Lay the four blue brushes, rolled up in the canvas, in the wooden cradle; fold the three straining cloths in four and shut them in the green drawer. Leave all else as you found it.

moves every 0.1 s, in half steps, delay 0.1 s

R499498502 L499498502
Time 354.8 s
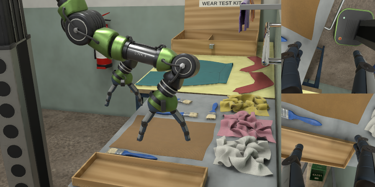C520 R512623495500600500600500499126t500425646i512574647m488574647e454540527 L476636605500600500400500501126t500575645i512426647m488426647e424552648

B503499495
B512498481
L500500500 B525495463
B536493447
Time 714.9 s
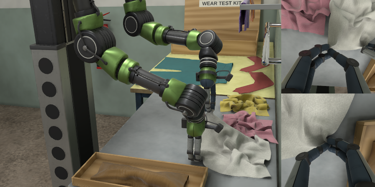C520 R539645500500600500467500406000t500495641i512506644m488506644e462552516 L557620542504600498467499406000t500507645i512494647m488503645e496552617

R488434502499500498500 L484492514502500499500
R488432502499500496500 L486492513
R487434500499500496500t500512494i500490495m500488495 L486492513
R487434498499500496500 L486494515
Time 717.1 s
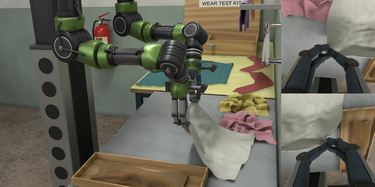C520 R527613502505600498467500405000t500495641i512506644m488506644e443553525 L544613552505600499467500406000t500507645i512494647m488503645e484553626

R441470520 L444472532
R440474521 L442478533
R436480522 L440482534
R434488523503500501500 L438488534
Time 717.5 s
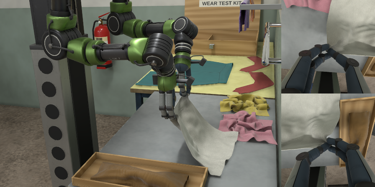C520 R518609505505600498467500406000t500495641i512506644m488506644e434552530 L535609557505600499467500406000t500507645i512494647m488503645e477553633

R432494524503500503500 L438492534501500502500
R434500523 L438500534501500504500
R435504525501500504500 L437504532
R436508524499500504500 L438508534501500504500
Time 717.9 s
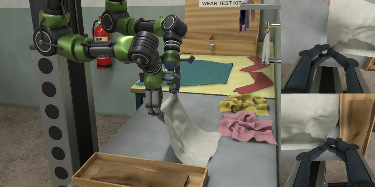C520 R507608508504600499467501405000t500495641i512506644m488506644e426550536 L526608562504600499467500406000t500507645i512494647m488503645e471551641

R436510524500500506500 L437510532501500504500
R440510523 L441510531502500506500
R444508522501500504500 L449508529
R455506518 L459506523
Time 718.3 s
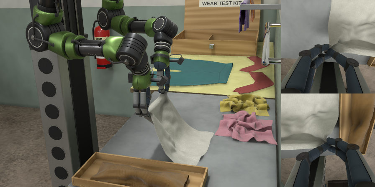C520 R497609512501600499467500405000t500495641i512506644m488506644e419547541 L516609567502600500467500406000t500506645i512494647m488503645e465549648

R466504512501500502500 L470506517
R479502507501500502500 L482504508499500503500
hold
L496500501
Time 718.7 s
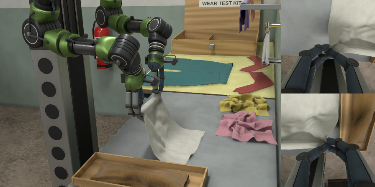C520 R492610514501600500467500406000t500495641i512506644m488506644e415544545 L511610569500600500467500406000t500506645i512494647m488503645e463547653

R500500500
hold
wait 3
R493496505 L492496507
R485494512 L483492512
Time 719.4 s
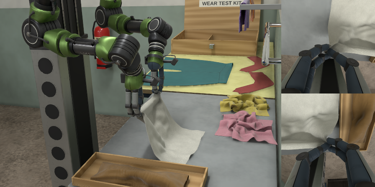C520 R492610514500600500467500406000t500495641i512506644m488506644e415544545 L511610570500600500467500406000t500506645i512494647m488503645e463547653

R473488520 L469486521
R465484527 L457482530502500499500
R461480533 L452478534
R459480533 L449478537
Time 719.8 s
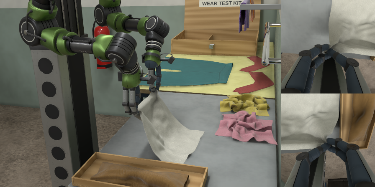C520 R489609516500600500467500406000t500495641i512506644m488506644e411542547 L507608572500600500467500406000t500506645i512494647m488503645e461545657

R459480533 L451476536
R461480533 L451476536
R461480533 L450476534
R461482533 L450478534
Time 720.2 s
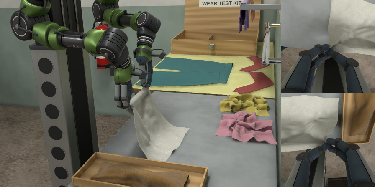C520 R482605522500600500467500406000t500495641i512506644m488506644e404538550 L499605578500600500467500406000t500506645i512494647m488503645e458541666

R464482530 L454480533
R467484526 L459482529
R474486522 L468486524
R480490515 L476488517
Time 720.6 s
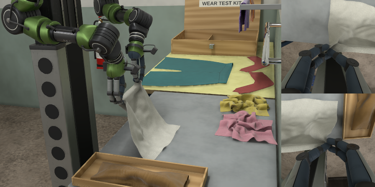C520 R476603527500600500467500406000t500495641i512506644m488506644e396533551 L492601583500600500467500406000t500506645i512494647m488503645e459536675

R488494508
hold
L498500501
hold
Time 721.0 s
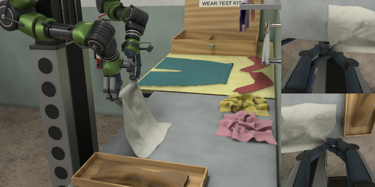C520 R474601529500600500467500406000t500495641i512506644m488506644e393530552 L489600585500600500467500406000t500506645i512494647m488503645e460534680

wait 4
R501502497 L501500497
hold
hold
hold
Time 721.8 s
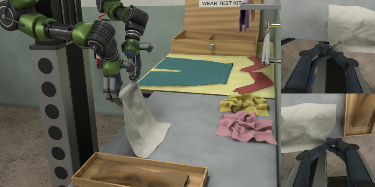C520 R474601529500600500467500406000t500495641i512506644m488506644e393530552 L489600585500600500467500406000t500506645i512494647m488503645e461534680

R498508501 L500508500
R492520503 L500518500
R487534505 L500532500
R484544503 L500540500
R486552503 L504548499
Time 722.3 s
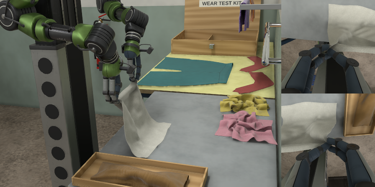C520 R473604529500600500467500406000t500495641i512506644m488506644e393530552 L489602585500600500467500406000t500506645i512494647m488503645e461534679

R492554501 L509550497
R504550499 L521548493
R514544493 L530544488
R526538489 L539538484
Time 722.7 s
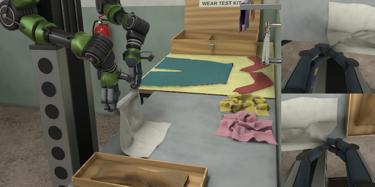C520 R471612530500600500467500406000t500495641i512506644m488506644e394530553 L490610585500600500467500406000t500506645i512494647m488503645e460535677

R533532486 L545532482
R538530487 L549530483
R540528486 L549530483
R540528486 L547532484
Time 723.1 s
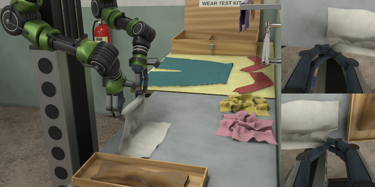C520 R476618528500600500467500406000t500495641i512506644m488506644e398534549 L496616582500600500467500406000t500506645i512494647m488503645e456539668

R539530484 L545532484
R539532484 L545534484
R539534484 L543538485
R538536487 L541540484
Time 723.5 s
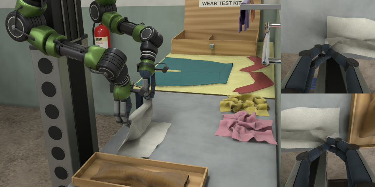C520 R482623526500600500467500406000t500495641i512506644m488506644e403539545 L504621580500600500467500406000t500506645i512494647m488503645e456543660

R538536487 L539540484
R536538488 L540540486
R533538486 L538542487
R533540486 L536544488
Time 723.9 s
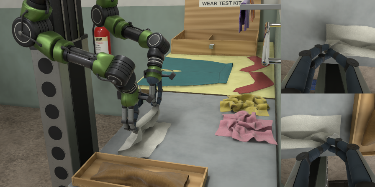C520 R488628524500600500467500406000t500495641i512506644m488506644e409543541 L510627578500600500467500406000t500506645i512494647m488503645e459546653

R531540487 L536544488
R530538489 L532540489
R526534491500500500500 L528536490
R521528493 L523530492
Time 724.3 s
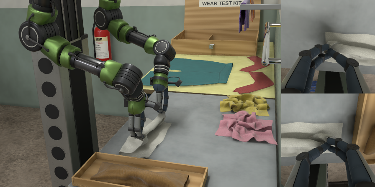C520 R493635521500600500467500406000t500495641i512506644m488506644e415546538 L516634576500600500467500406000t500506645i512494647m488503645e462549647

R515520495 L515524495
hold
hold
hold
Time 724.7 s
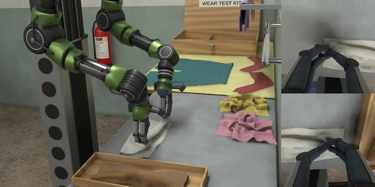C520 R496639520500600500467500406000t500495641i512506644m488506644e419548536 L519639574500600500467500406000t500506645i512494647m488503645e465550643

L500500500
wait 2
R494494502 L494490502
R489486504 L487482505
R479474507 L478468510
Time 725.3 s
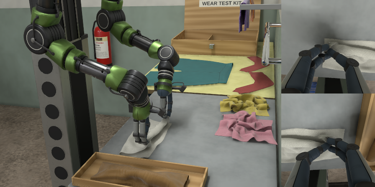C520 R496639521500600500467500406000t500495641i512506644m488506644e419548536 L519639574500600500467500406000t500506645i512494647m488503645e465550643

R474466509 L470460512
R468460511 L467454514
R466458512 L464452512
R468458511 L464452512
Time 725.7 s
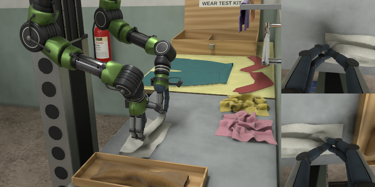C520 R493634522500600500467500406000t500495641i512506644m488506644e414546538 L515633576500600500467500406000t500506645i512494647m488503645e462548648

R468458511 L464452512
R468460511 L464452512
R465460510 L462454513
R462464513 L458458514
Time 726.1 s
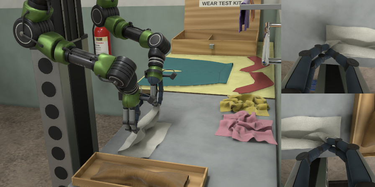C520 R488627524500600500467500406000t500495641i512506644m488506644e408543541 L510625578500600500467500406000t500506645i512494647m488503645e458546654

R458466514 L457460515
R458470514 L453464518498500501500
R457470515 L451466517
R455472516 L451468517
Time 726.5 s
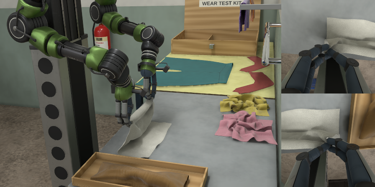C520 R481622526500600500467500406000t500495641i512506644m488506644e403539545 L503619580500600500467500406000t500506645i512494647m488503645e456542661

R455474516 L451470517
R453480516501500502500 L449474518
R451488517501500504500 L449482518501500502500
R451502517503500508500 L451496517502500506500
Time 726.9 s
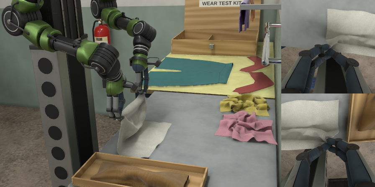C520 R474618528500600500467500406000t500495641i512506644m488506644e397534551 L495614583500600500467500406000t500506645i512494647m488503645e456538670

R453514516503500509500 L455510516504500511500
R460528512505500515500 L468524511505498515500
R473536507507500519500 L481536507507500519500
R494538500508500523500 L503540497508500523500
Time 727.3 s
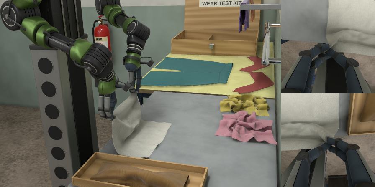C520 R466619531496600502467500406000t500495641i512506644m488506644e396530555 L488614586496600501467500406000t500506645i512494647m488503645e460536676

R514534493508500523500 L526538489508500523500
R530528488508500523500 L542534481508500523500
R537526485508500523500 L550532480508500523500
R542526486508500523500 L553532482508500523500
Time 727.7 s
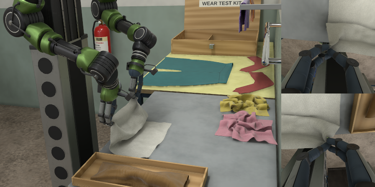C520 R466625531484598506467500406000t500495641i512506644m488506644e400536548 L489621585484599505467500405000t500506645i512494647m488503645e456541665

R543526485507500521500m500488495 L554534483507500521500
R543528485507500521500 L552536484509500520500
R543530485507500521500 L549536483508500518500
R542530486507500521500 L547538484508500518500
